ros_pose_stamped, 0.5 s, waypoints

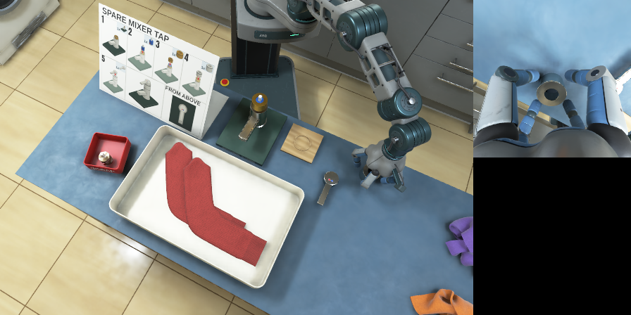R 683 289 37, 0 0 -100, -62 -78 0, 71, tips 0 -45 158, 45 0 157, 0 45 158, -45 0 157. Base. Camera 1047 -143 1057, -39 1 -92, 4 100 0
pose: {position: {x: 0.6834, y: 0.2888, z: 0.0375}, orientation: {x: -0.944, y: 0.330, z: 0.000, w: 0.000}}
gripper: {position: 0.0711}
thumb: {thumb_x: 0.0000, thumb_y: -0.0450, thumb_z: 0.1575}
index: {index_x: 0.0447, index_y: 0.0000, index_z: 0.1571}
middle: {middle_x: 0.0000, middle_y: 0.0452, middle_z: 0.1575}
ring: {ring_x: -0.0451, ring_y: 0.0000, ring_z: 0.1573}
base: {forward: 0.0000, left: 0.0000, turn_left: 0.000}

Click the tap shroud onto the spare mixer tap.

pose: {position: {x: 0.6841, y: 0.2886, z: 0.0312}, orientation: {x: -0.944, y: 0.330, z: -0.001, w: 0.001}}
gripper: {position: 0.0647}
thumb: {thumb_x: 0.0000, thumb_y: -0.0400, thumb_z: 0.1575}
index: {index_x: 0.0407, index_y: 0.0000, index_z: 0.1571}
middle: {middle_x: 0.0000, middle_y: 0.0402, middle_z: 0.1575}
ring: {ring_x: -0.0401, ring_y: 0.0000, ring_z: 0.1573}
base: {forward: 0.0001, left: 0.0000, turn_left: 0.000}
